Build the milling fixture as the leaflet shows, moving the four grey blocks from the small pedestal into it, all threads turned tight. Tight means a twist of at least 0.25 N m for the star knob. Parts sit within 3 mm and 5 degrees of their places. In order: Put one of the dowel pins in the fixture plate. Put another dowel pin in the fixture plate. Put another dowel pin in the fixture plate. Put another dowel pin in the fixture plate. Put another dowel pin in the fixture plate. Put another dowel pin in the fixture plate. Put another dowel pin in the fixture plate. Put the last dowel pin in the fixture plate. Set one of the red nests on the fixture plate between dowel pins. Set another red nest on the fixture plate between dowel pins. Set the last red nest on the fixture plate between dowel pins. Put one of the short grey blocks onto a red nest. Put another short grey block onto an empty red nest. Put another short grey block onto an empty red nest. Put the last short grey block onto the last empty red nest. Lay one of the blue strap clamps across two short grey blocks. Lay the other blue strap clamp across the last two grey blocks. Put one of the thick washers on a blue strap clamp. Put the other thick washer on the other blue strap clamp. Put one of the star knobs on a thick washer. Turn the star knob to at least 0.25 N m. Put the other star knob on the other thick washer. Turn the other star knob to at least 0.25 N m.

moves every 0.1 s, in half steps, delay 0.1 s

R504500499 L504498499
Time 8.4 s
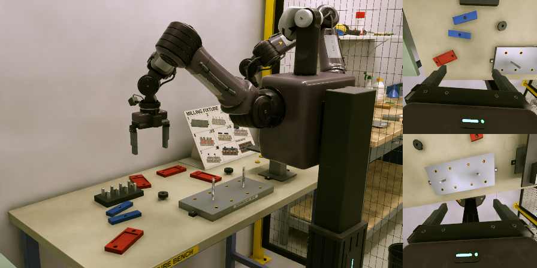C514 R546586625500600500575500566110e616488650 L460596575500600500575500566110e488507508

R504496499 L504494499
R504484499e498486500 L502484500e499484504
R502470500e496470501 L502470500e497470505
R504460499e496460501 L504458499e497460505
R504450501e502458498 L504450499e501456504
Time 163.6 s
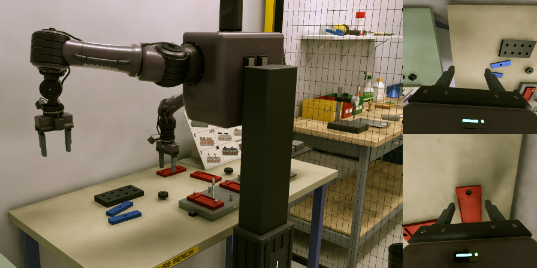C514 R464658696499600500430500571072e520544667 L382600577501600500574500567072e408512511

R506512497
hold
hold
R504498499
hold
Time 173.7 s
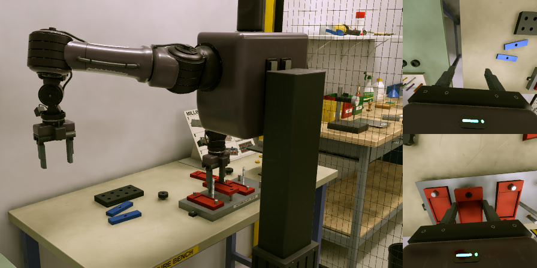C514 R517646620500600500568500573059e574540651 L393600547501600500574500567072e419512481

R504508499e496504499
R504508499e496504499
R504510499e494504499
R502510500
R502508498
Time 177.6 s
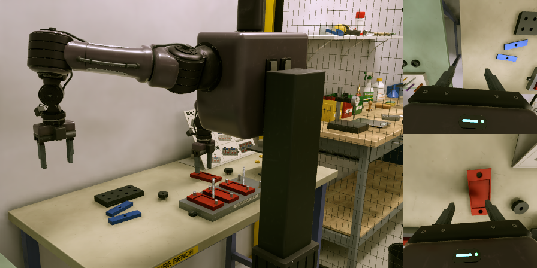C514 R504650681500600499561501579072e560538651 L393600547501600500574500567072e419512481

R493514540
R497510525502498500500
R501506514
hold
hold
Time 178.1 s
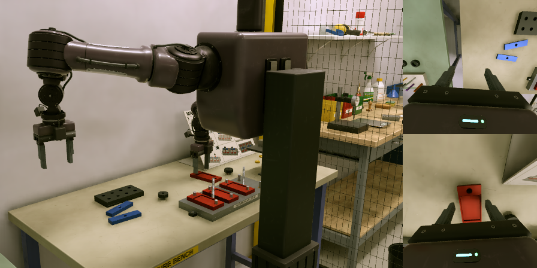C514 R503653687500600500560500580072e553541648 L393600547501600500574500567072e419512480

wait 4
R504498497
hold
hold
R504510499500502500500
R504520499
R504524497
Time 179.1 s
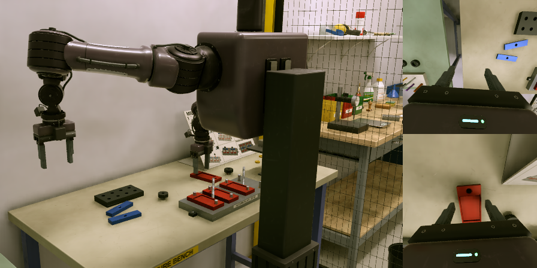C514 R503654687500600500561500579072e552543647 L393600547501600500574500567072e419512480

R504520497
R504516497
R504510497
R504504499
hold
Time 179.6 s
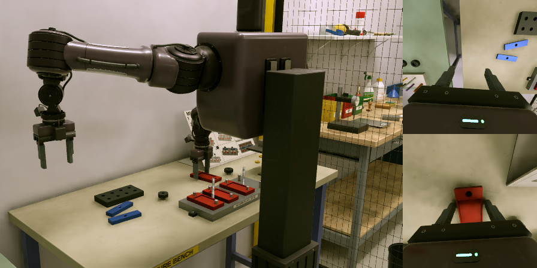C514 R503659687500600500561500579072e550546646 L393600547501600500574500567072e419512480

hold
hold
R503498495500500502460
R504498497500500502460
R504498499500502500460
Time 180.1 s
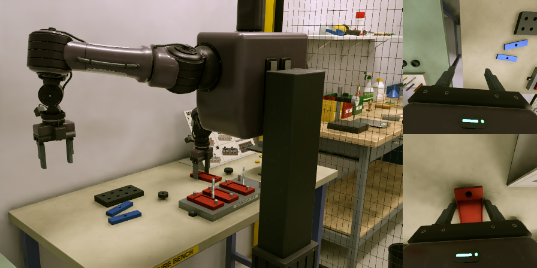C514 R503659687499600500561501579071e551546646 L393600547501600500574500567072e419512480

hold
R504498497502500500460
R504498497500500500490
R504498497500500500490
R504498499500500500490
hold
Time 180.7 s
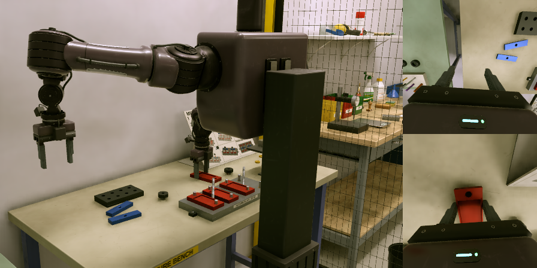C514 R503659686499600500561501579059e550546646 L393600547501600500574500567072e419512481

hold
hold
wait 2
R504480497
R504462497
R504438497
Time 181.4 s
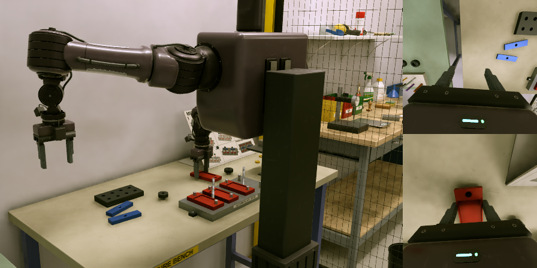C514 R503654687500600500561500579059e553544647 L392600547501600500574500567072e419512481

R506422497500500500500e524450520
R512412500e530442519
R527416503
R556438506500502500500
R587466506500504500500
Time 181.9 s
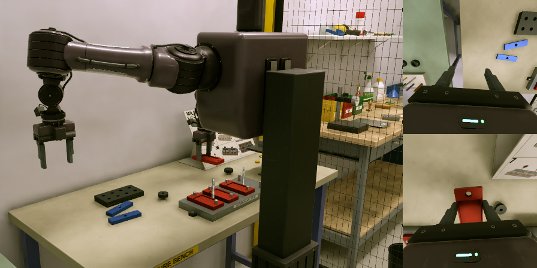C514 R509635688499600501562500579059e566530653 L392600547501600500574500567072e419512480

R600488490498504500500
R598500470498504500500
R590506449500504498500
R579508432500504498500e575492486
R569508422500504498500
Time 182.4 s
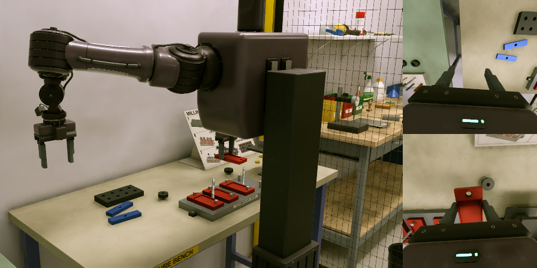C514 R536636676500600501565500576059e592527651 L393600547500600500574500567072e419512481

R560508418500504500500
R550512421498504500500
R542518429498504500500
R530518444
R523516457500502498500
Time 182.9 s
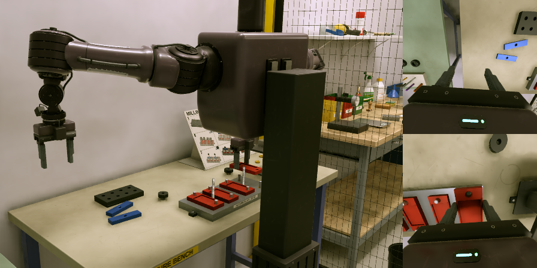C514 R547640659500600501567500574059e607528645 L393600547500600500574500567072e419512481

R513510471
R509506482
R504502489
hold
hold
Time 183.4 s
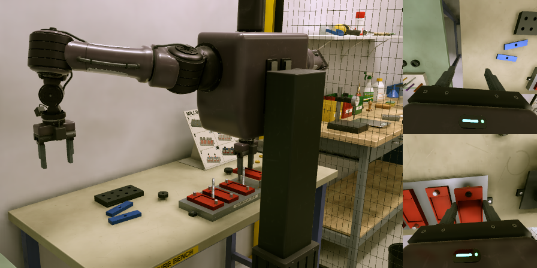C514 R549642654500600500568500573059e608529644 L393600547501600500574500567072e419512481

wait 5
R500500498
R500504498
R499508496500502502500
R499508496
R502508498
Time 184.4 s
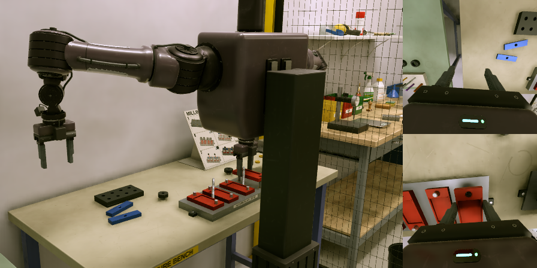C514 R548644654499600501569500573059e608529645 L393600547501600500574500567072e419512481

R502508498
R502510498
R502510498
R502508498
R500508500
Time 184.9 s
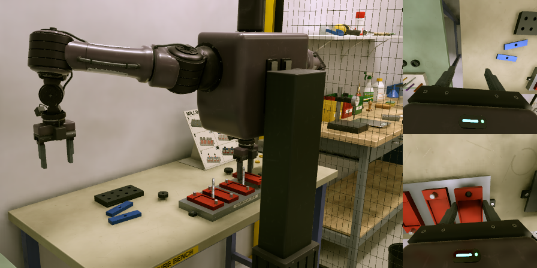C514 R548647654499600501569500573059e606531645 L393600547501600500574500567072e419512481

R500508500
R502508498e489498506
R502508498
R500508500
R502508498
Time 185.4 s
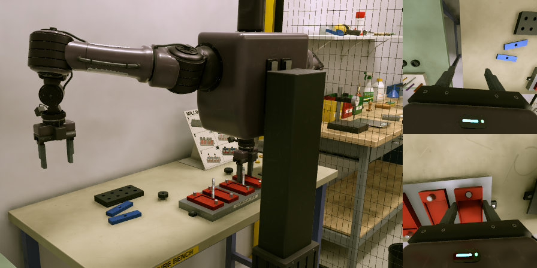C514 R548651654500600500569500573059e604531646 L393600547501600500574500567072e419512481

R500508498
R500508500
R500508500
hold
hold
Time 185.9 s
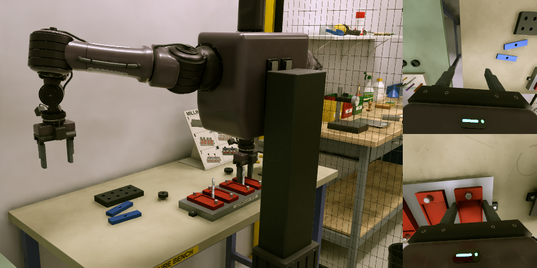C514 R548652654499600500568500573059e603532646 L393600547500600500574500567072e419512481

hold
R500498500500500500500
hold
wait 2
R502498498
hold
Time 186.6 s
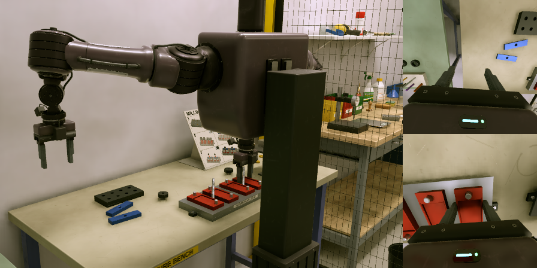C514 R548652654499600500568500573059e604532646 L393600547501600500574500567072e419512481

hold
hold
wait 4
R502498498500500500513
hold
hold
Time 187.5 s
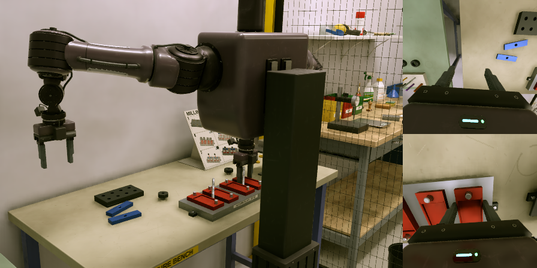C514 R548652654499600500568500573059e604532646 L393600547501600500574500567072e419512481

hold
hold
hold
hold
R502490500
R500476500
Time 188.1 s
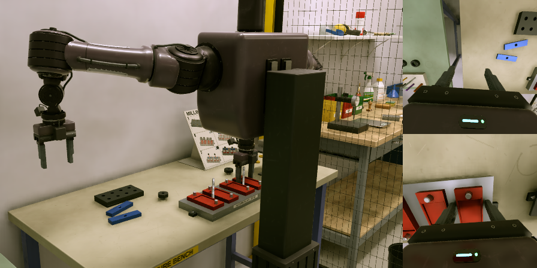C514 R548651654499600500568500573072e604532646 L393600547501600500574500567072e419512481

R500454500
R502434498
R502414498
R502402498
R502394498
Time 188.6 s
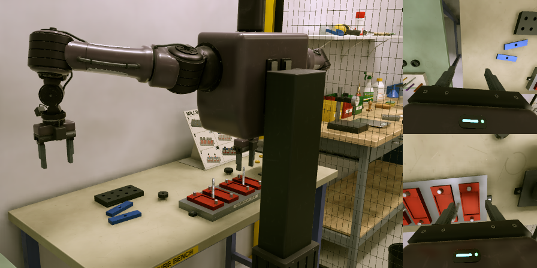C514 R548632654499600500568501573072e613526642 L393600547501600500574500567072e419512481

R502394498
R511412516
R524438542500502500500
R537466568500506500500
R546488585500506498500
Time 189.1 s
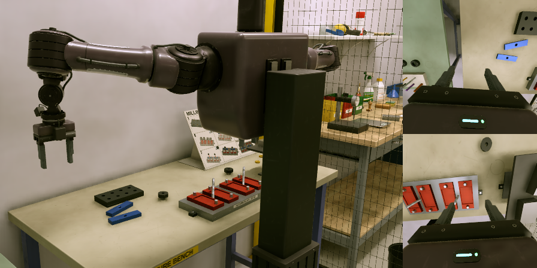C514 R553612663499600500570500572072e620523637 L393600547501600500574500567072e419512481

R550498592500506498500
R550498592500506500500
R550498592502506500500
R552498592502506500500e477492519 Le499500506
R548502585502506500500
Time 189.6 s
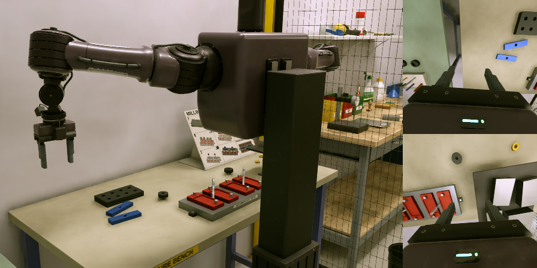C514 R566612688499600500574501568072e617522639 L393600547500600500574500567072e419512481

R541508576502506500500
R533518557500506498500
R525518544
R518514531502502500500
R512508518
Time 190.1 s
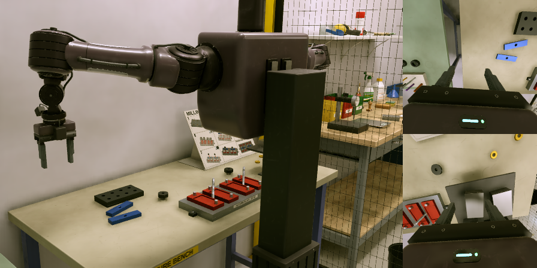C514 R575616704500600500576501564072e610522644 L393600547500600500574500567072e419512481

R505504507
hold
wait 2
R502498498
R502498498500500500489
hold
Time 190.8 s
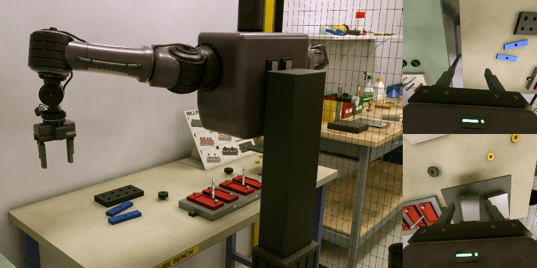C514 R575617706500600500577500564072e609523644 L393600547500600500574500567072e419512481

hold
hold
hold
hold
R501500496
R503510495
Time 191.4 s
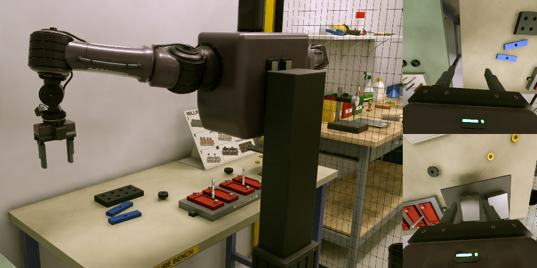C514 R575617706500600500577500564061e609523644 L393600547500600500574500567072e419512481

R503522495500502500500
R501532496
R501536496
R502526498
R500514498
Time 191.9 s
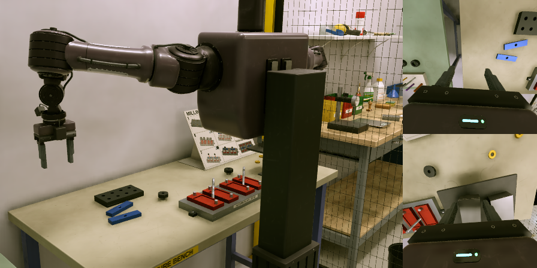C514 R576625705500600500577500564061e608525645 L393600547500600500574500567072e419512481

hold
hold
hold
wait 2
R501496496
hold
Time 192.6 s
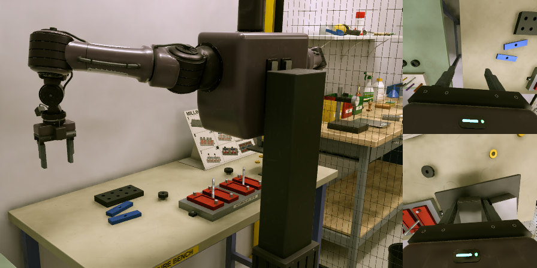C514 R576625705500600500577500564061e608525645 L393600547500600500574500567072e419512481

hold
R499498496500500500460
R500498498500500500460
R500498498500500500460
hold
R501498496500500500460
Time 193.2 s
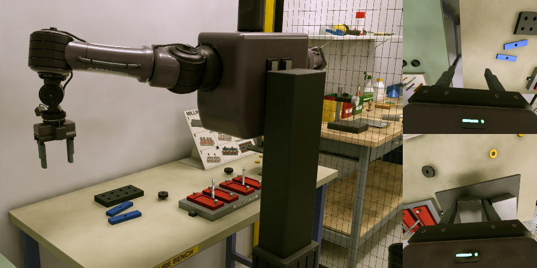C514 R576625705500600500577500564050e608525645 L393600547500600500574500567072e419512481

R501498496500500500490
R501498496500500500490
R501498496500500500490
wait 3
R500498498
hold
hold
R500482498
R499466494
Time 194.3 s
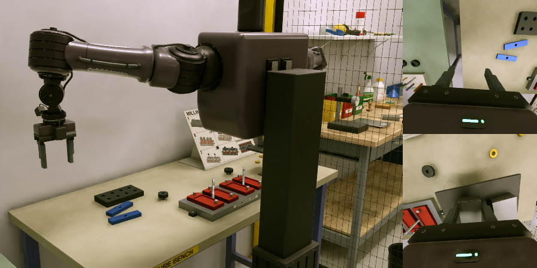C514 R575623705500600500577500564050e608525645 L393600547500600500574500567072e419512481

R491446485
R482436471
R466452447500498500500
R450476430
R445494421500496498500
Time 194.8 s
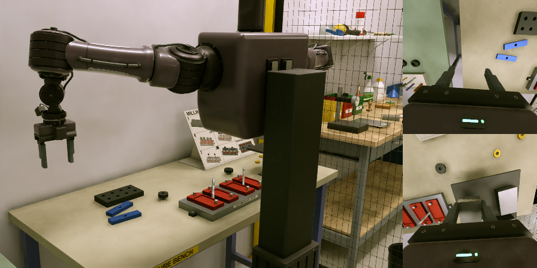C514 R567613693500600501576500565050e615523641 L393600547500600500574500567072e419512481

R442500415
R440504416500498500500e496496503
R439508414498496500500e489496508
R441510411498496500500e484500513
R441510413500496500500e478502514
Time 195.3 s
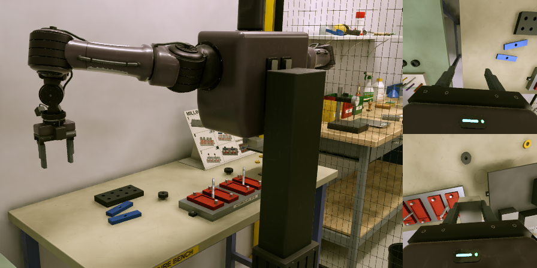C514 R552616672500600500574499567050e614522641 L393600547501600500574500567072e419512481

R439508414
R439510414498496500500
R439510414
R439508414500496500500
R441508413e432504529
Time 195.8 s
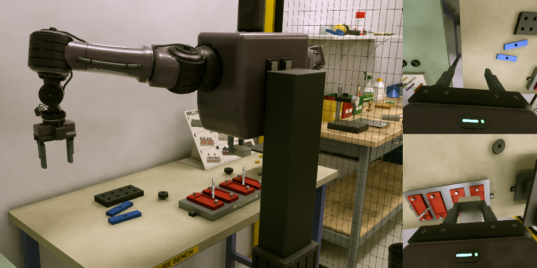C514 R535619649500600501572499569050e604524647 L393600547500600500574500567072e419512481

R441510413498498500500e426504528
R442510415498496500500e417512524
R442510415e408516519
R439508414500496500500e399516515
R441510413500496500500e396520507
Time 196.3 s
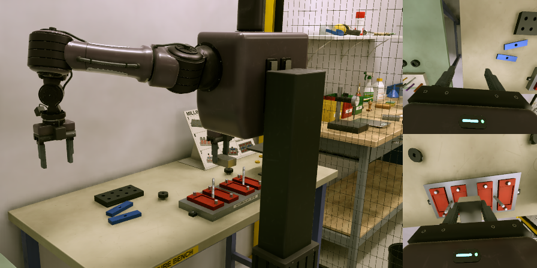C514 R516623623500600501570499572050e580527653 L393600547501600500574500567072e419512481

R442510415e394518499
R444510419500498500500
R457514435500496500500
R469522453
R485542472
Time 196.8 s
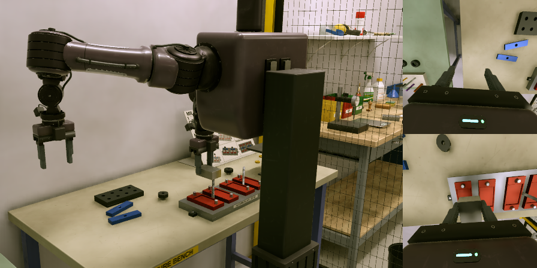C514 R503628606501600501568499573050e556533651 L392600547501600500574500567072e419512481

R493560485
R499560492
R501546496
R502528498e493510495
R502516498
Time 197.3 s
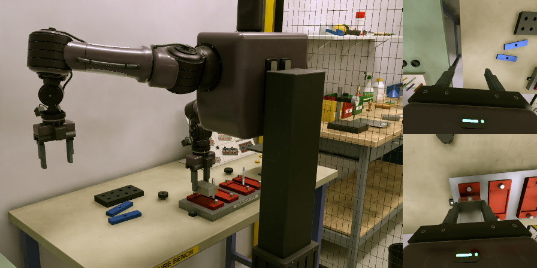C514 R502641604501600501568499573050e552541648 L393600547501600500574500567072e419512481

hold
hold
hold
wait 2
R504498501
hold
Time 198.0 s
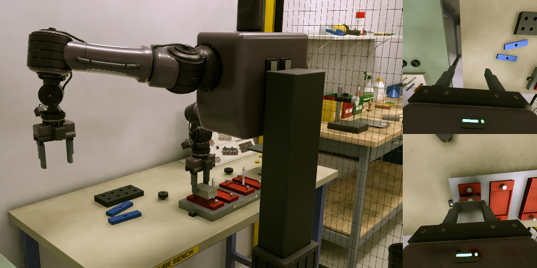C514 R502642604501600501568499573050e552541648 L393600547501600500574500567072e419512481

R504498501
hold
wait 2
R504500499
R504504499498500500500
R506508499
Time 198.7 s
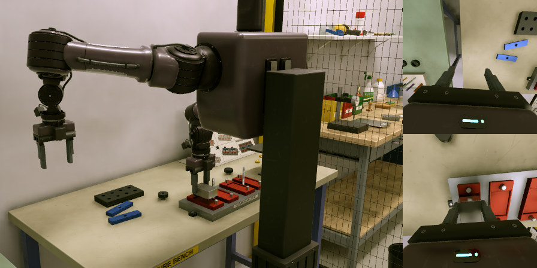C514 R502643604500600500568499573050e553542648 L392600547501600500574500567072e419512481

R506508499
R506508499
R504508499
R504508499
R502506500498500502500
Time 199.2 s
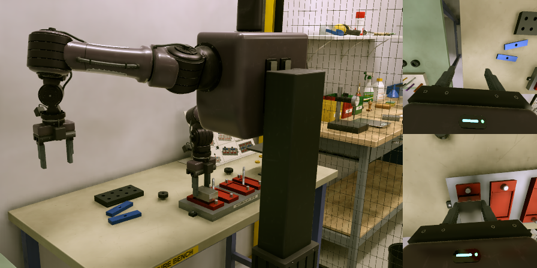C514 R503646604500600500568500573050e553544648 L393600547501600500574500567072e419512481

R502506500
R504506499
R504506499
R502506500
hold
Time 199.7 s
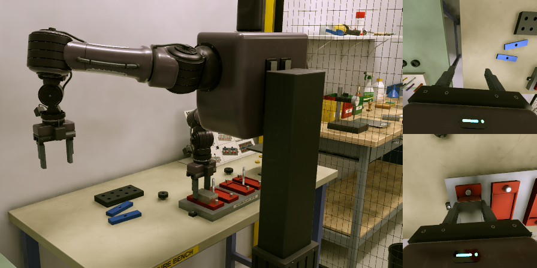C514 R503649604500600500569501573050e554545647 L393600547501600500574500567072e419512481

R502500500500498500500
hold
hold
R502498500
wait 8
R502498500500500500516
hold
hold
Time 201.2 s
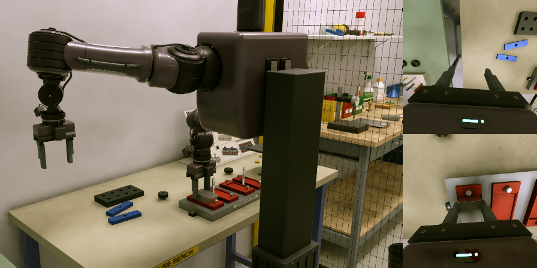C514 R503649604500600500568500573050e553545647 L393600547501600500574500567072e419512481

hold
R504500499
hold
R504492499
R504476501
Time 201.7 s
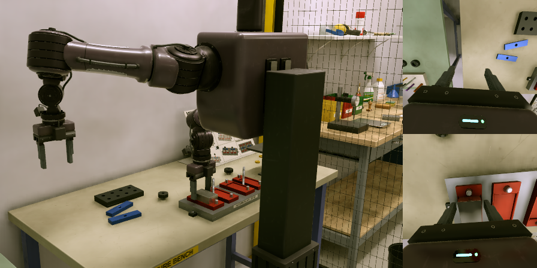C514 R503648604500600500568500573066e553545647 L393600547501600500574500567072e419512481

R504454501
R504434499
R502418500500496500500
R504404499500488500500e498444511
R502396500500482500500e492416512
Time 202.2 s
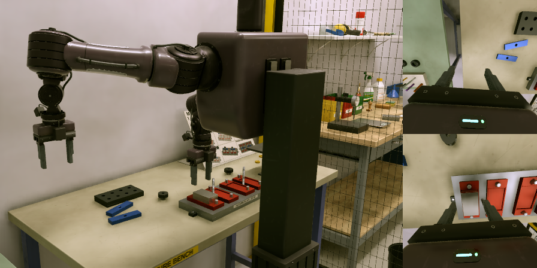C514 R503626604499600500563501577066e555535650 L393600547501600500574500567072e419512481

R502394500500480500500e489400506
R505402507500482498500e500398502
R513414518500488498500e518404499
R524438540500492500500e545414500
R538470570500494500500e572450505
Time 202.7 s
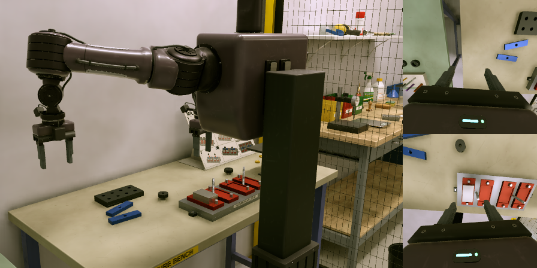C514 R505605609499600500554500584066e560508651 L392600547501600500574499567072e419512481

R547494591498494498500e589488508
R550500596500494500500e590502504
R550500596500496500500e585508498
R548500595500496500500e578506494
R548500593502494500500
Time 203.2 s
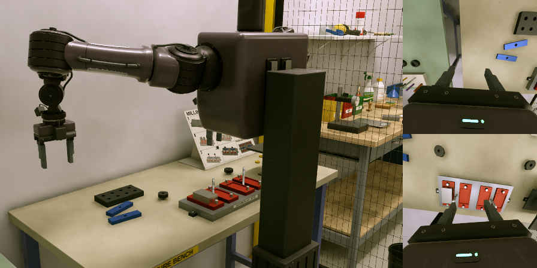C514 R518604635499600499550501587066e585508651 L393600547501600500574500567072e419512481

R548498593502494500500
R548498593502494500500
R548500593502494500500
R548500593
R548500595500496500500
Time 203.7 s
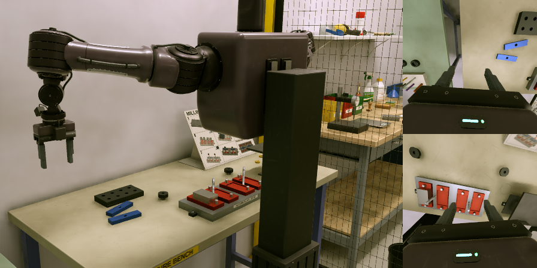C514 R530604661500600499545501589066e599511648 L393600547501600500574500567072e419512481

R548500593500494500500
R548498593502494500500
R548498593502494500500
R548500593502494498500e487492505
R547500591e475492509
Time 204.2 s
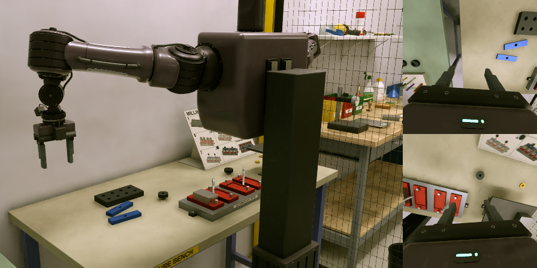C514 R544604690500600499539501592066e601512647 L393600547500600500574500567072e419512481

R546496593e468498512
R542502586502504500500e462500513
R539510576502510500500e458502514
R532514561502514500500
R525516544502516500500
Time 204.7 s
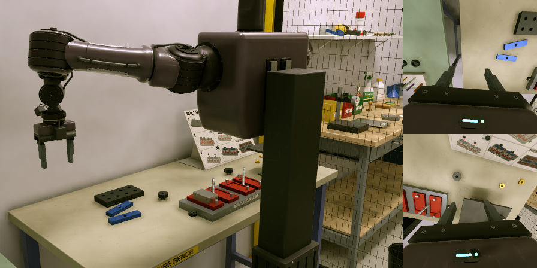C514 R554606710500600499545500589066e593512650 L393600547500600500574500567072e419512481

R518516529500514500500
R512510518
R506504509
R502500502
R504498497502500500500
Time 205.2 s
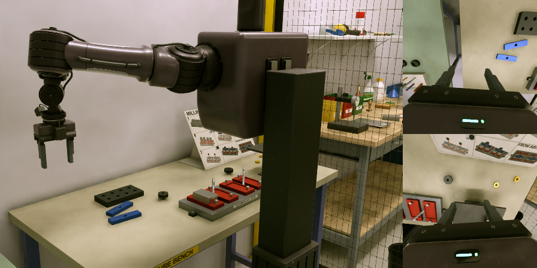C514 R556609715500600499550501586066e588515652 L393600547500600500574500567072e419512481

hold
hold
B500497495
B500490481
B499482464
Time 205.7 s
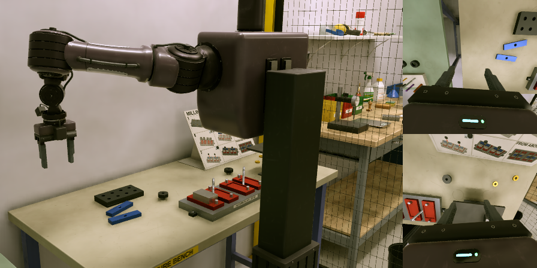C514 R561608715501600500552500585066e593514652 L394601551501600500576499565072e419512485

B499477455
B500478459
B500485473
hold
R483488487
